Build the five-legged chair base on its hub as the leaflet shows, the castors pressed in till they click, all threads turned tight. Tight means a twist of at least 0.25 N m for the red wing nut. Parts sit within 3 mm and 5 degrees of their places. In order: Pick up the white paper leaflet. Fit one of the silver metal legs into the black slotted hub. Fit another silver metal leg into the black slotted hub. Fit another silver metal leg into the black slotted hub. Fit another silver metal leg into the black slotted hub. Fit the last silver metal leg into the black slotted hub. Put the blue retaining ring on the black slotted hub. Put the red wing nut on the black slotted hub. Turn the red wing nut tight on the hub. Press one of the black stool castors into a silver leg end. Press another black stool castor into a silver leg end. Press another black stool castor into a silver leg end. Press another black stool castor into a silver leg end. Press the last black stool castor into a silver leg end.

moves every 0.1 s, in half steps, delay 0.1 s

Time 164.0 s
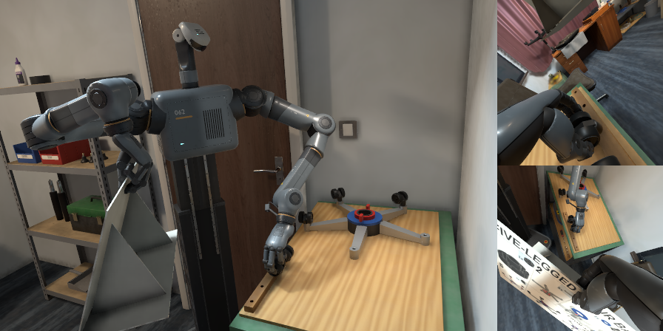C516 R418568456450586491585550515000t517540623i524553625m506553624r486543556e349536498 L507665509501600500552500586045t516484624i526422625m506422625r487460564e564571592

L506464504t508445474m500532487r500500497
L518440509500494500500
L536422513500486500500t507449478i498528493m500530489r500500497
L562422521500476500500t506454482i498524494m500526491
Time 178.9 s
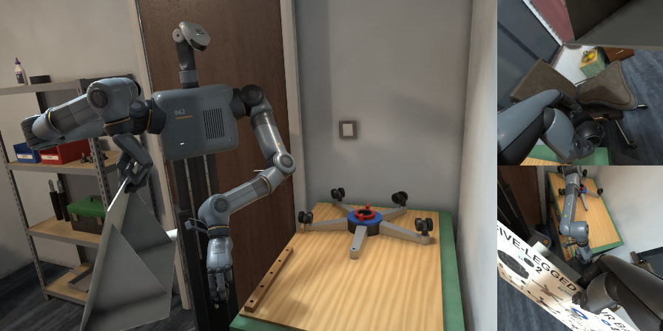C516 R418568455450586491585550515000t517540623i524553625m506553624r486543556e349536498 L466649455503600501491499600045t518484624i526423625m506423625r486457556e515594551

L511500447497492503500t504461488i498519496m500519494
L510504467496494501500t504462488
L507506483496496501500i499518496m500518494
Lt504460487i498519496m500519494
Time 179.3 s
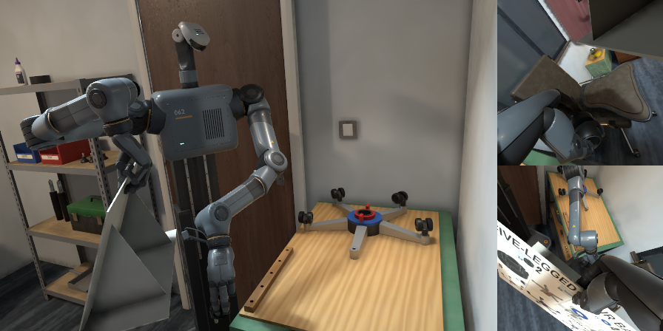C516 R418568455451586491585550515000t517540623i524553625m506553624r486543556e349536498 L468650444501600501485500599046t518484624i526422625m506422625r486457556e510591546

L502500499t504457485i498521495m500521493
Lt505455483i498523495m500522492
hold
B500500503
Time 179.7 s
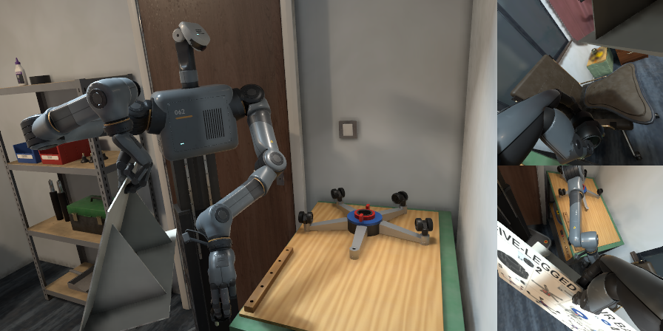C516 R418568455451586491585550515000t517540623i524553625m506553624r486543556e349536498 L468650444500600500485500599046t517484623i526422625m506422625r486457556e510591546

B500500509
B500500519
Lt504456484 B500500530
L505498503 B500500540
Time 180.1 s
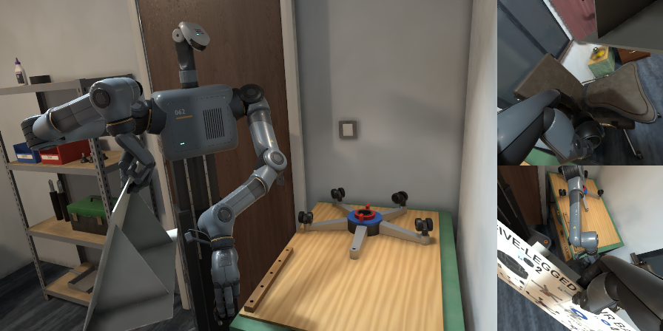C516 R422568455451587490585550518000t517540623i524553625m506553624r486543556e354536494 L473650445501600500481500598046t517484623i526422625m506422625r486457556e512591550

R507498502 B501500548
L504500501 B501500554
B500500561
L502498502 B500500568
